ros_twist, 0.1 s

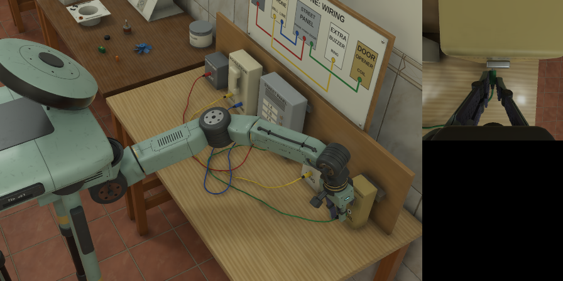R 778 -408 69, 25 -7 -97, 0 -100 7, 13. Base. Camera -34 -1025 1236, 38 63 -68, 86 -51 1

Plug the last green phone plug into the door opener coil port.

twist: {linear: {x: 0.033, y: 0.001, z: 0.002}, angular: {x: 0.00, y: 0.00, z: 0.00}}
gripper: {position: 0.000}
cmd_vel: {linear: {x: 0.000, y: 0.000}, angular: {z: 0.00}}
